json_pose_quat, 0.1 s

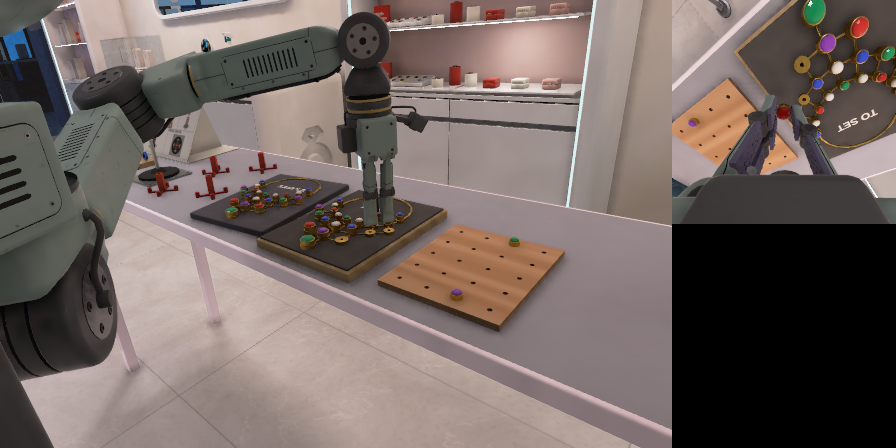R 643 -185 80, 1 -1 -100, 83 56 0, 18. Base. Camera 23 -373 346, 85 35 -40, 35 -93 -9
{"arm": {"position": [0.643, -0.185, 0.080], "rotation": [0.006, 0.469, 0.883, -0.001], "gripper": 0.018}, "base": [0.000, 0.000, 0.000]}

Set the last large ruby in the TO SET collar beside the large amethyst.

{"arm": {"position": [0.637, -0.145, 0.077], "rotation": [0.001, 0.469, 0.883, -0.001], "gripper": 0.000}}
